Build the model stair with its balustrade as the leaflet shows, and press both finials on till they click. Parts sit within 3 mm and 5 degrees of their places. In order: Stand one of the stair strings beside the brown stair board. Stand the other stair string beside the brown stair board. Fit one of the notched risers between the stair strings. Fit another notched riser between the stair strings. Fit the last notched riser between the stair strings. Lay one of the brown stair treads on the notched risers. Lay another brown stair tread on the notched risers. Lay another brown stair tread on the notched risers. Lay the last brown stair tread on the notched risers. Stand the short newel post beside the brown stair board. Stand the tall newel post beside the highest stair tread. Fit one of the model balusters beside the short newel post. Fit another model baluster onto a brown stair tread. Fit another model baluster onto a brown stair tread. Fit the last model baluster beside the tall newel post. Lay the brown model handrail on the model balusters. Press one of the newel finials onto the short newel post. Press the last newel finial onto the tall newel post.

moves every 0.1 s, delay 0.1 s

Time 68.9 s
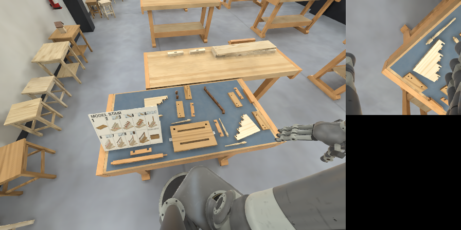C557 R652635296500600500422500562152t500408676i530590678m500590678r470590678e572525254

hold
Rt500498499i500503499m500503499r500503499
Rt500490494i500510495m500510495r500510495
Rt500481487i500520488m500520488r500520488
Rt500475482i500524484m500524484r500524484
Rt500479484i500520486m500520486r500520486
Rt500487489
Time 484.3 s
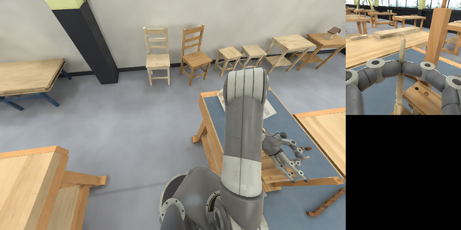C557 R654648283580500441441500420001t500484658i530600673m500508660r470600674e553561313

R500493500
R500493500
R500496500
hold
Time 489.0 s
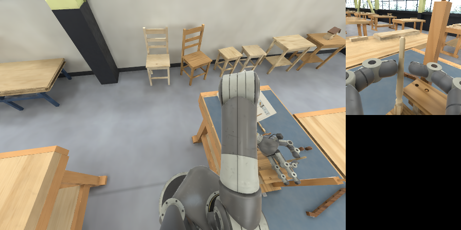C557 R654651283580497441441499419015t500480658i530624658m500518660r470624657e552566316

hold
R498498501t500496500m500505500
R496495504
R494491509499499500500
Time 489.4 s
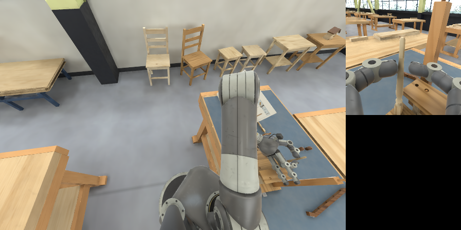C557 R653651284580497441441499419018t500478658i530625657m500520660r470625657e551565316

R495487515496497501500
R501483523492494503500e498487491
R507480531489490505500
R516477537485487506500
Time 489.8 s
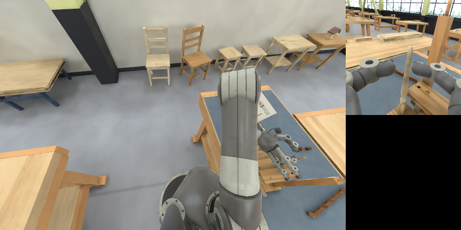C557 R652644292585495447447490416024t500476658i530625657m500523660r470625657e550560312

R521475542481484506500
R523475546478482505500
R523474549477481504500e512484487
R520472552476480503500
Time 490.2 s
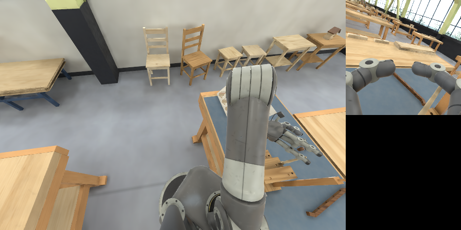C557 R662633312595491471469460414024t500476658i530625657m500523660r470625657e554553306

R517470553475480501500
R512469554475480498500
R508468556474479496500
R504467555474480494500
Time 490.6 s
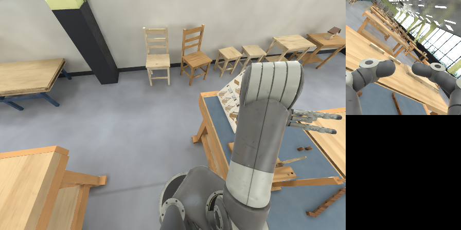C557 R668619337599486503492429430024t500476658i530625657m500523660r470625657e557546300

R501467553475480491500
R496468552475480489500
R492469551475481487500
R487472547476482485500
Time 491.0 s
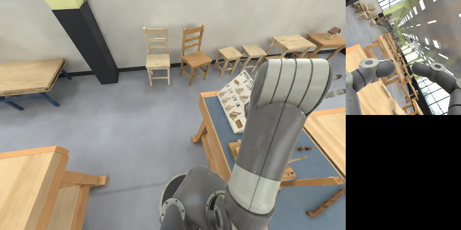C557 R668605361591480537495408461024t500476658i530625657m500523660r470625657e558541294

R485474543478483483500
R482477540479483482500
R479479537481484481500
R477480532482485480500
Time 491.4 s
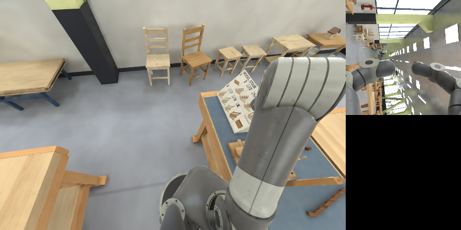C557 R660593380573475564476403491024t500476658i530625657m500523660r470625657e558539291

R475481529483485478500
R473483526484485477500
R472484523485486476500
R470485519487487474500
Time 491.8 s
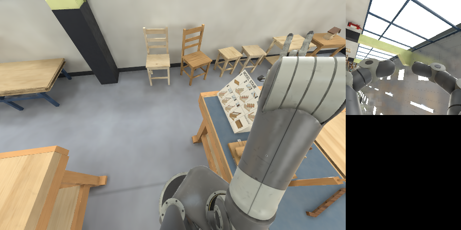C557 R648585393548474583445417506024t500476658i530625657m500523660r470625657e557538289

R470486516488487473500
R469488513488487473500
R468490510489487472500
R468492506491487471500e496500501
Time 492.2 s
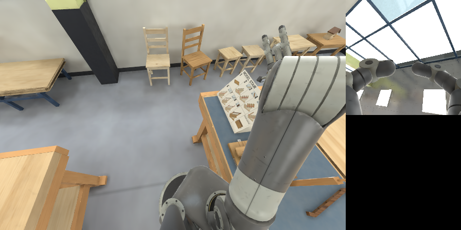C557 R634579400521476595415448506024t500476658i530625657m500523660r470625657e556536287

R469494503492486470500e496501502
R470497501493487470500
R472499497494487471500
R473500494496487471500
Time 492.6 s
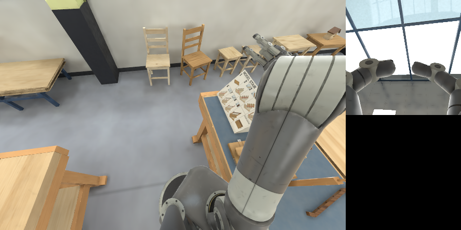C557 R620577401493484598401491492024t500476658i530625657m500523660r470625657e554536287

R475502492497488472500
R478504491497488473500
R481504490498488474500e496502503
R483506487498488474500e496503504
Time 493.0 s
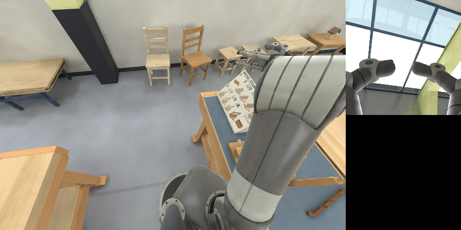C557 R609578398471496596409532474024t500476658i530625657m500523660r470625657e552536287

R483508485499487473500
R485509482500486472500
R488510480500485472500
R490512479500485472500
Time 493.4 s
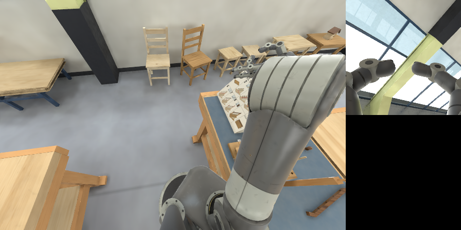C557 R601582390455513588437565458024t500476658i530625657m500523660r470625657e551536287

R492513477500485472500
R495514476500484473500
R499515474501483474500e495506508
R503517473501483474500
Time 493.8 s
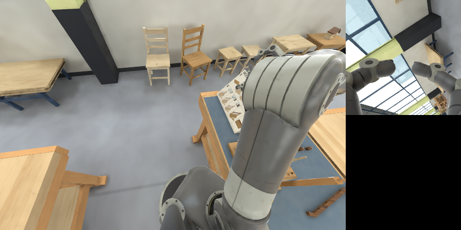C557 R598589379446534577481584449024t500476658i530625657m500523660r470625657e549538289

R505518472500483474500
R507519470500482474500
R510520470500481474500
R514521469499480475500
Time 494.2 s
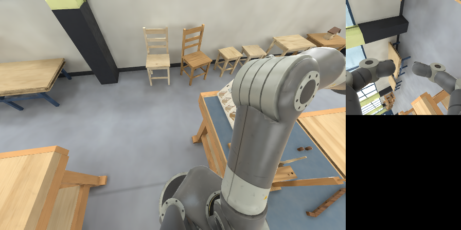C557 R601597366446556562529582451024t500476658i530625657m500523660r470625657e546541294

R517521468498480476500
R520519467498480476500
R522518466498480477500e495522524
R525516465497479477500
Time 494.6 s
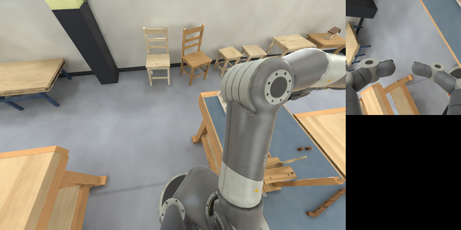C557 R609606351454576546570563466024t500476658i530625657m500523660r470625657e544549302

R528514465495479478500
R530512464494478478500
R532510463494478479500e504529522
R534506463493478480500e507531521
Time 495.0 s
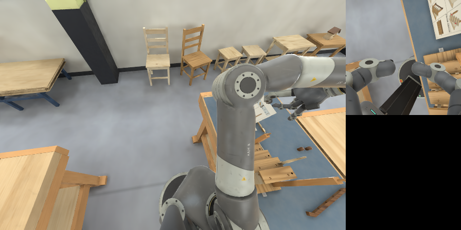C557 R622613334471592528594533491024t500476658i530625657m500523660r470625657e544561312

R535503462492479480500
R535503463491480481500
R534503463490481483500
R531505463492485487500
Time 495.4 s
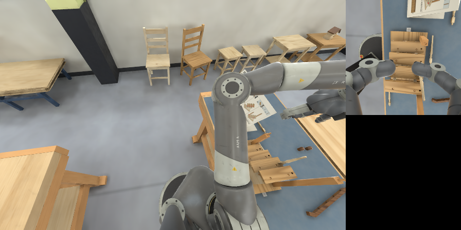C557 R637614317492599510598505520024t500476658i530625657m500523660r470625657e550578322

R527510464494489491500
R522515464496493494500
R517519465497497497500
R515522466
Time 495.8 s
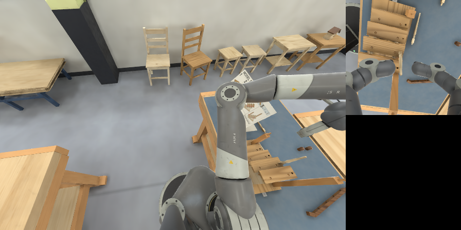C557 R648619301503600503594496535024t500476658i530625657m500523660r470625657e561591326

R513523467e528530504
R511523472e529536503
R509522478e525534501
R506519484e518528500
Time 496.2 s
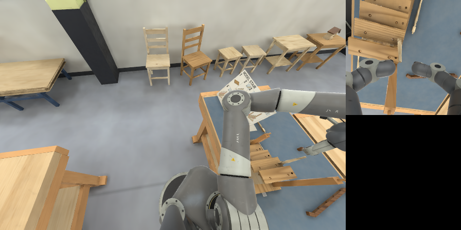C557 R653629288504600502594496535024t500476658i530625657m500523660r470625657e573605328

R503514490e510520500
R501510495
R500506499
hold
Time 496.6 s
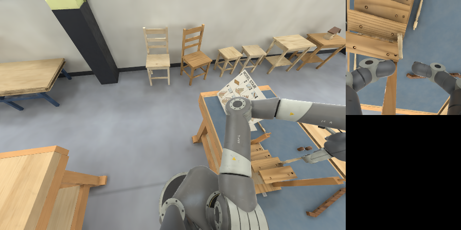C557 R655635284504600502594496535024t500476658i530625657m500523660r470625657e576610327

R500501500
hold
hold
hold
R500504500
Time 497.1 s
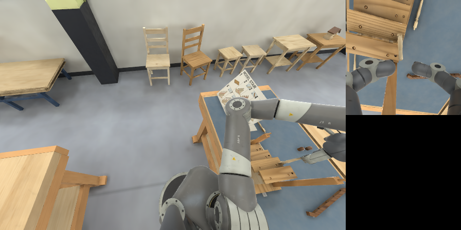C557 R655635284504600502594496535024t500476658i530625657m500523660r470625657e576610327

R500508500
R500513500500500499500
R500516500
R500515500
